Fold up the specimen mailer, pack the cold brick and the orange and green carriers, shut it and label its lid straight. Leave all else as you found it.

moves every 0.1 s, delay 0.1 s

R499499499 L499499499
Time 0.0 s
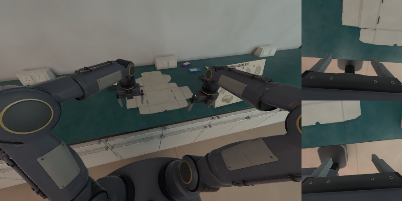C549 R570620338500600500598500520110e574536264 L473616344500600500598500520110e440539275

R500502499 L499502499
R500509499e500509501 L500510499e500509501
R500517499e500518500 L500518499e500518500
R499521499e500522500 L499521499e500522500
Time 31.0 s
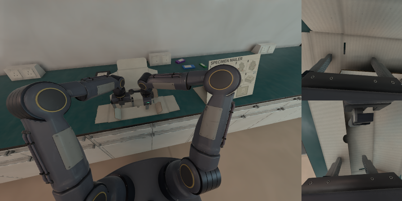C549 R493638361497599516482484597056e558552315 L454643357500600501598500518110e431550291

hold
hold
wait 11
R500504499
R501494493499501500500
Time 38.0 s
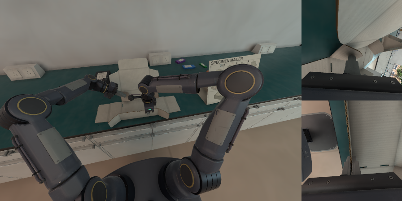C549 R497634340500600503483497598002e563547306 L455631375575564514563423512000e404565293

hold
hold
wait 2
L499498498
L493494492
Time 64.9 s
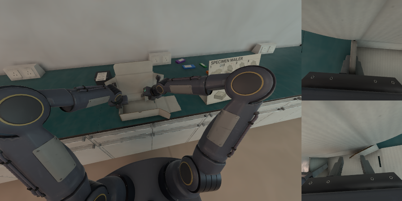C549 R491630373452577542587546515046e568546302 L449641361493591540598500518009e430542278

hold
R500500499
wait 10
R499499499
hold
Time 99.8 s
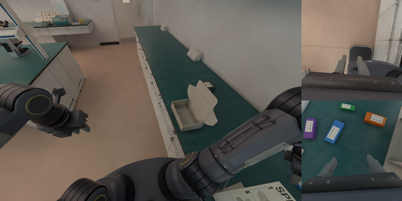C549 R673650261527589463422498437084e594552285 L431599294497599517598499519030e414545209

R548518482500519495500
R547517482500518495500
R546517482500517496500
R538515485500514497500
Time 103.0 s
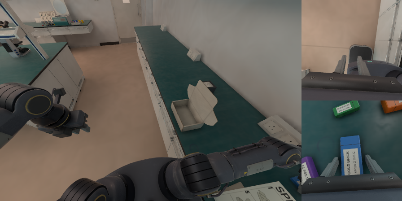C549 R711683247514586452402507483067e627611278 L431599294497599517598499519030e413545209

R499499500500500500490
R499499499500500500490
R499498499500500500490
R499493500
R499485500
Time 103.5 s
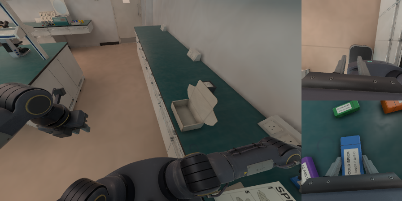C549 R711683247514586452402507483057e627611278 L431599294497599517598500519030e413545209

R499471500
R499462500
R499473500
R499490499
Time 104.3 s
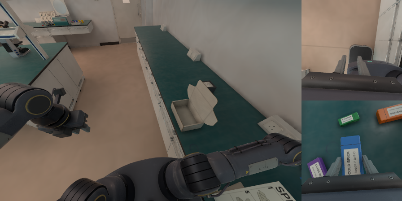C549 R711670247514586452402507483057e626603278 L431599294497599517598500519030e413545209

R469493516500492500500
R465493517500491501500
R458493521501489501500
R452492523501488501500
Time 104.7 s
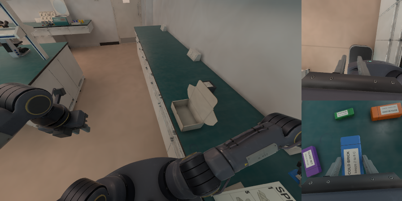C549 R697668254520587454405507470057e618584289 L431599294497599517598500520030e413545209

R451492523500488501500
R452492522500489502500
R452493523501488502500e467465502
R453493522501488501500e467467499
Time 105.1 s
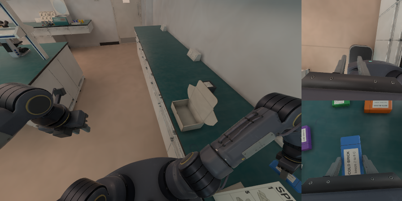C549 R677665265528587460412506453057e603565296 L431599294497599517598500520030e414545209

R453492522500489501500e467471499
R452492523500488501500
R452493523500488501500
R452493523500488501500
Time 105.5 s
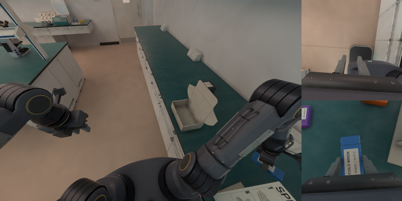C549 R656662275534588466423506437057e588552295 L432599294497599517598500519030e414545209

R453492522500488501500
R453492522500488501500
R454493523500488501500
R454493523500488501500e479484475
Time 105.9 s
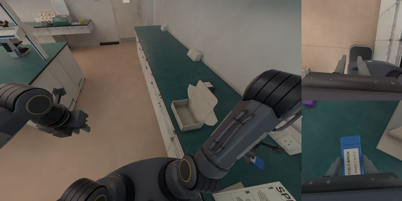C549 R636659285538588473435505424058e574542291 L432599294497599517598500520030e414545209

R453492523501488501500e486485467
R453492523501488501500e495489463
R454493523500488501500e508495461
R453493524500488501500
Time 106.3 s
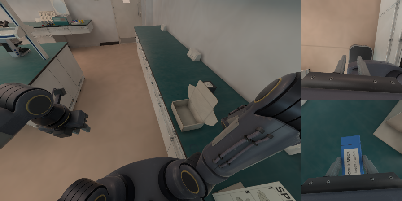C549 R615656295541589481450505413058e567536278 L432599294497599517598500519030e414545209

R455493523501488501500
R454493524501487501500
R453493524500487501500
R453493525500488501500
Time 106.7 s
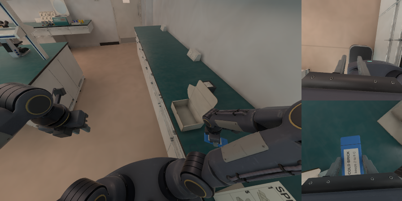C549 R595653306543590490468505406057e574537266 L431599294497599517598500519030e414545209

R454493527501488502500
R458495532501488502500
R463498537500487501500
R472501543500487501500
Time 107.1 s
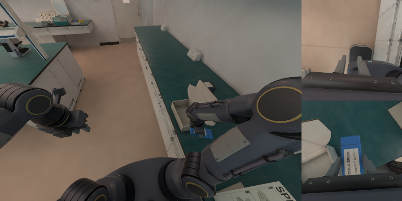C549 R577651318543590498485505401057e563534274 L432599294497599517598499519030e414545209

R480503549501487502500
R490506551501488502500
R498508552501488501500
R503509552501487501500
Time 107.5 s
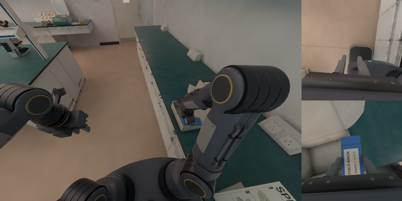C549 R570653339542591507504506400057e548536287 L432599294497599517598499519030e414545208

R504509551501487502500
R503506535501491501500
R502502516
hold
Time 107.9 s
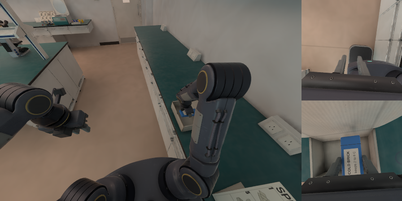C549 R571656357539591513519506402057e545541300 L432599294497599517598499519030e414545208

hold
hold
hold
R501500499
R501500498
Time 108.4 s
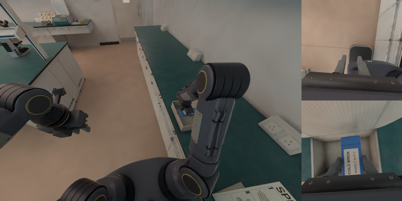C549 R571656357539591514519507402057e545541300 L432599294497599517598499519030e414545208

hold
hold
R507505500
R513513500
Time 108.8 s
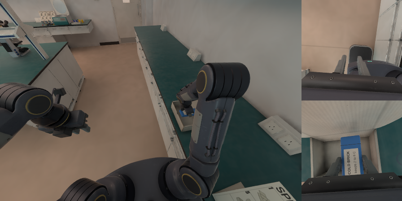C549 R571657357539591514519507402057e545541300 L432599294497599517598499519030e414545208

R510526500
R503537499
R500541499
R500539499
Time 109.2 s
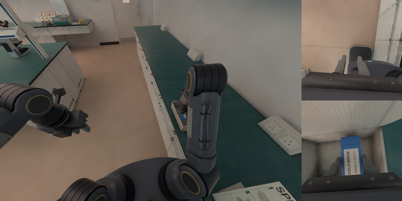C549 R575670357539591514519507402057e541547310 L432599294497599517598499519030e414545208

R500526499
R500514499
R500508499
R500508499500500500514
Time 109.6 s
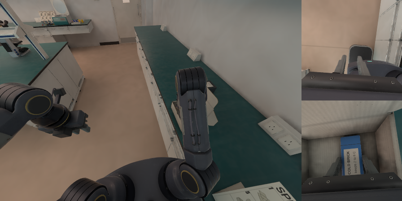C549 R575681357539591514519507402057e535556319 L432599294497599517598499519030e414545208

R500504499
hold
hold
hold
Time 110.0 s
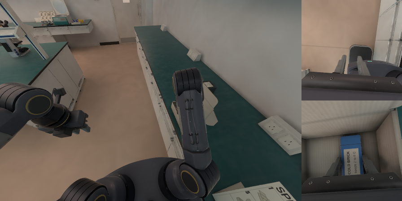C549 R575682357540591514519507402063e533558321 L432599294497599517598499519030e414545208

hold
R500499499500500501500
hold
hold
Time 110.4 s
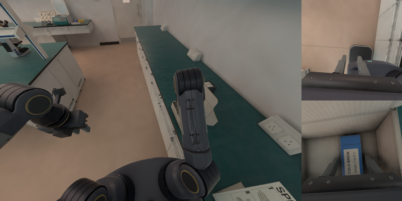C549 R575682357539591514519507402071e534558321 L432599294497599517598499519030e414545208

hold
R500476499
R500453499e524465465
R501445499e528464458
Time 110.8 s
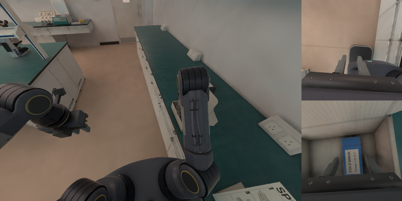C549 R575675357539591514519507402071e536555318 L432599294497599517598499519030e414545208

R502450496500500500521e526471459
R503468479498500503500
R506486461497500507500
R509495451497500509500
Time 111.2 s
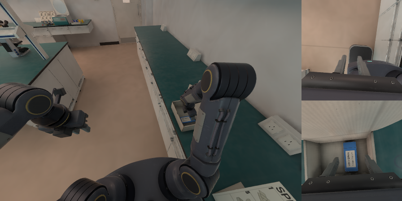C549 R575658351535593512519506402078e548541300 L432599294497599517598499519030e414545208

R509496450497499509500
R509498451496499508500
R510502452496500508500
R512506453496500509500
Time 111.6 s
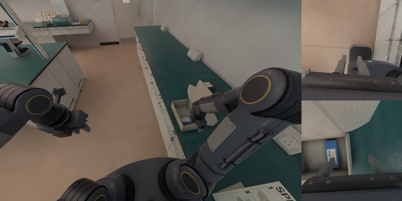C549 R579657330523597508519504402092e563536283 L432599294497599517598499519030e414545209

R513510454497500509500
R515514455497500509500
R516517457496499508500
R516518460496499508500
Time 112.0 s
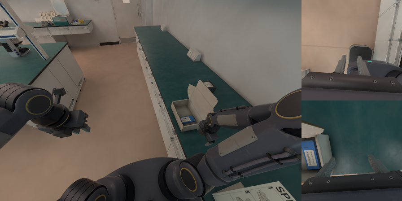C549 R585663311509600504519502402092e572536270 L432599294497599517598499519030e414545209

R518517462497500508500
R531511475498499505500
R544503490
R551499497
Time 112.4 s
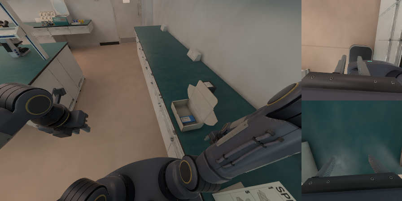C549 R596669298500600500519501402092e573538276 L432599294497599517598499519030e414545209

R553498498
R553499498500499500500
R551499498500498500500
R551499497
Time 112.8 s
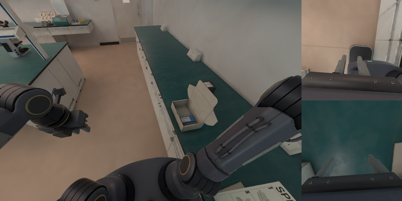C549 R620668297499600500520500402092e579542284 L432599294497599517598499519030e414545209

R551498497500499499500
R552498494
R551499490
R548500482500499500500
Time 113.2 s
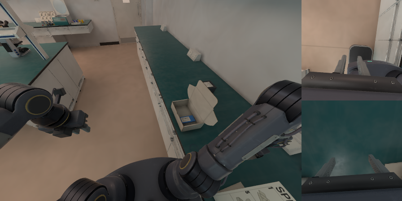C549 R642668295500600500522500402092e588550291 L432599294497599517598499519030e414545208

R545500475
R539501467
R532502460500499499500
R523503455
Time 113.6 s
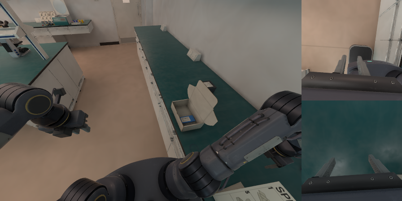C549 R660668283499600500523500403092e600559291 L431599294497599517598499519030e414545208

R517503451
R512503448500499500500
R508504449
R507503450
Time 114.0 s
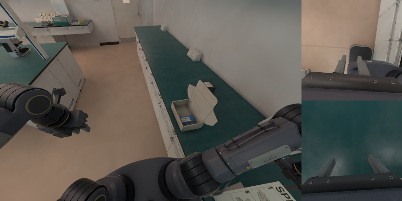C549 R668670261499600500525500403092e608564283 L431599294497599517598499519030e414545209

R506503448500499499500
R507504447
R506504448
R507504450
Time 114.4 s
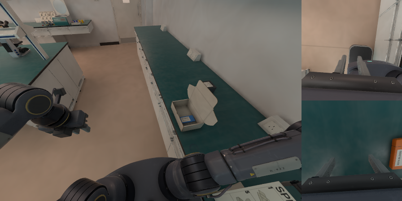C549 R671672239500600500526500403092e614569273 L431599294497599517598499519030e414545209

R507504449500499500500
R506504447
R506503449
R507504449500499499500
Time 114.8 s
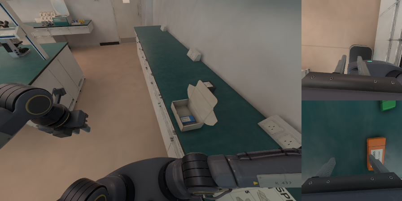C549 R674674216499600500527500404092e620577261 L431599294497599517598499519030e414545209

R506504451
R503502468
hold
R500498500
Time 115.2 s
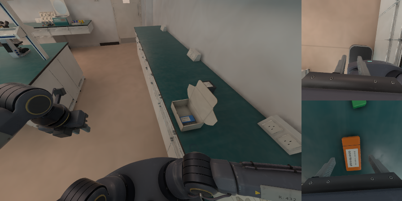C549 R677676200500600501528501404092e623586248 L431599294497599517598499519030e413545209

hold
R499501500
R498512499
R497524499500499500500
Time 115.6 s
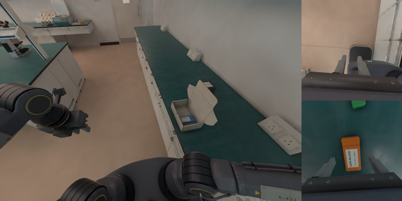C549 R677676199500600500528500404092e623586247 L431599294497599517598499519030e414545209

R497523499e505515500
R499514499
R499505500
R499501501
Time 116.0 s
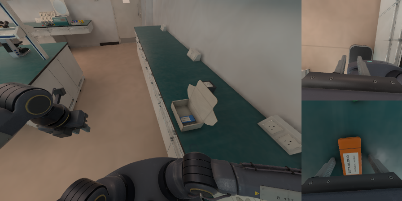C549 R676685199500600500528500404092e624592247 L431599294497599517598500519030e413545209

hold
R499499501500500500460
R499499500500500500460
R499499500500500500460
hold
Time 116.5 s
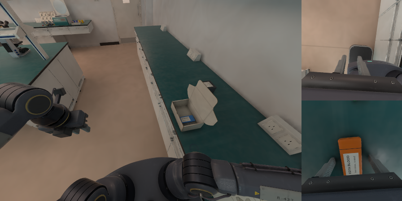C549 R676685199500600500528500404092e625592247 L431599294497599517598499519030e414545209

R499499500500500500460
R499499500500500500460
R499499500500500500460
R499499501500500500460
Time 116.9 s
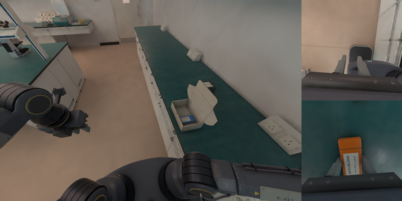C549 R676685199500600500528500404052e625592247 L431599294497599517598499519030e414545209

R499499501500500500490
R499499501500500500490
R499498500500500500490
R499494500
R499486500
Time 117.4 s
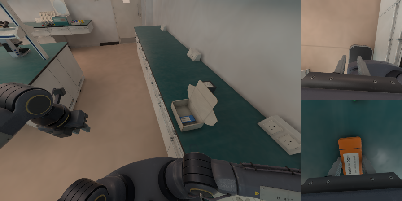C549 R676685199500600500528501404051e625592247 L431599294497599517598500519030e413545209

R499473500
R499462500
R499470500
hold
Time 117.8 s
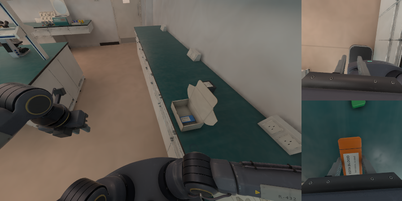C549 R676673199500600500528500404051e623586248 L431599294497599517598500519030e414545209

R499498500
hold
R499498503
R494496520
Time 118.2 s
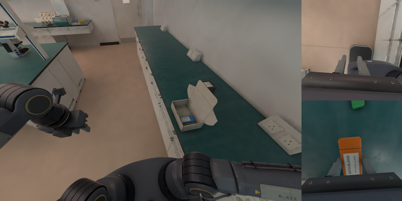C549 R676672199500600500528501404051e622585248 L431599294497599517598500519030e413545209

R487493540
R484491550
R483491551500501500500
R483491550
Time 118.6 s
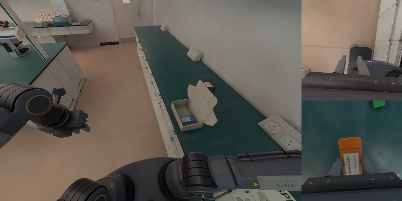C549 R671669216500600500528500404051e619575259 L431599294497599517598500519030e414545209

R484491549
R484491550
R484492550500501501500
R484491552
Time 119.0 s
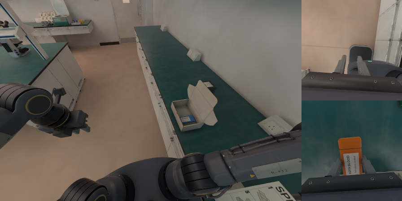C549 R664666238500600500527500404051e611564271 L431599294497599517598500519030e414545209

R484491550
R483491551
R484492550500501500500
R483491549
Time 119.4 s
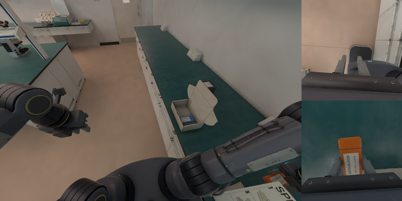C549 R657663260500600500526500404051e601556279 L431599294497599517598500519030e414545209

R481491549
R476491547
R470491543500501500500
R463491536
